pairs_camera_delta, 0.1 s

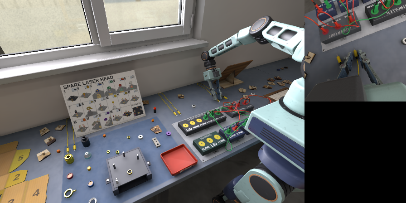R 434 -31 1004, 22 98 1, -95 22 -23, 24. Base. Camera 587, -4 -82 -57

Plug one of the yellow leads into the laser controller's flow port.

position x=+0 y=+2 z=+2 rotation rx=+0.1 ry=+0.0 rz=+0.0 | base forward=+0 left=+0 turn_left=+0.0
